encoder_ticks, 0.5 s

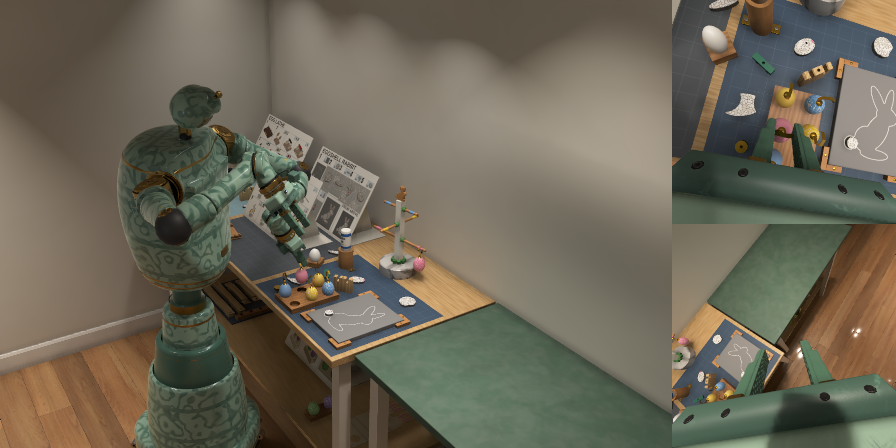R joints 108 59 -80 123 109 -107 98, 486 -254 468, 61 -1 -80, -2 -100 -1, 46. L joints 64 32 -97 122 87 -132 7, 361 158 132, 32 31 -90, 72 -70 1, 23. Torso joints 402. Base. Camera 1007 -2051 1368, -21 88 -43, 97 23 0
3282,2721,1142,3444,3288,826,3163,46,2779,2407,945,3438,3035,542,2122,23,402,0,0,2048

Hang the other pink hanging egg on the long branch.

3279,2722,1141,3444,3285,828,3162,46,2906,2411,956,3481,3260,484,2293,21,403,0,0,2048
